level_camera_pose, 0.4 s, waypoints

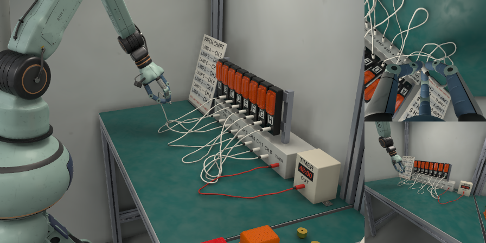R -71 524 1427, 48 88 -5, -44 28 85, 8, tips 0 -15 144, 9 4 145, -11 5 146. Base. Camera 681, -1 40 92, 100 2 0
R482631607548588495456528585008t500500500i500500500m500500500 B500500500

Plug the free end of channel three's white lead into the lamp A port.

R495630617569573503433561543004t500513493i477491484m523489484
